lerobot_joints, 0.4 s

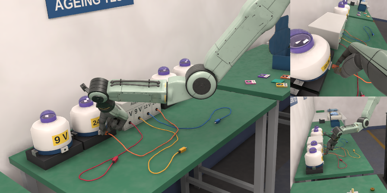R joints -38 33 61 -35 -97 139, 657 275 864, 43 13 -89, -7 -98 -17, 0, tips 19 41 149, 22 67 150, 8 53 77, -13 51 68. Torso joints 697. Base. Camera -344 1059 1446, 66 -67 -34, -73 -68 -8
{"j1.pos": -38.2, "j2.pos": 33.4, "j3.pos": 60.9, "j4.pos": -35.2, "j5.pos": -97.2, "j6.pos": 138.9, "grip.pos": 0, "thumb_x.pos": 19.5, "thumb_y.pos": 41.3, "thumb_z.pos": 148.5, "index_x.pos": 21.7, "index_y.pos": 67.1, "index_z.pos": 150.1, "middle_x.pos": 8.3, "middle_y.pos": 53.1, "middle_z.pos": 77.3, "ring_x.pos": -13.4, "ring_y.pos": 51.2, "ring_z.pos": 68.2, "t1.pos": 696.7, "forward.pos": 0.0, "left.pos": 0.0, "turn_left.pos": 0.0}

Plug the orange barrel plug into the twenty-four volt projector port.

{"j1.pos": -37.4, "j2.pos": 43.9, "j3.pos": 41.5, "j4.pos": -33.1, "j5.pos": -96.0, "j6.pos": 150.7, "grip.pos": 0, "thumb_x.pos": 24.7, "thumb_y.pos": 67.5, "thumb_z.pos": 138.8, "index_x.pos": 26.8, "index_y.pos": 39.2, "index_z.pos": 138.0, "middle_x.pos": 8.3, "middle_y.pos": 53.6, "middle_z.pos": 75.9, "ring_x.pos": -13.4, "ring_y.pos": 52.2, "ring_z.pos": 67.2, "t1.pos": 696.5, "forward.pos": -0.1, "left.pos": 0.0, "turn_left.pos": 0.0}
